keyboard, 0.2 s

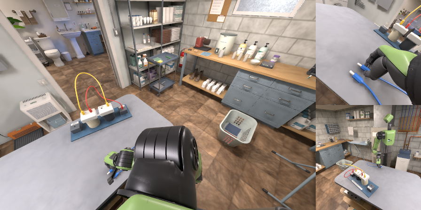R -249 661 179, -10 99 -13, -83 -1 55, 10, tips 15 33 124, 24 59 125, 6 57 125, -10 40 60. Base. Head -77 44. Camera 682, 0 69 72, 100 0 0

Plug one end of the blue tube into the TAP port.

> r14 i1 x10 thumb -1 -8 4 index 0 3 2 middle 0 2 1 ring 0 1 -3
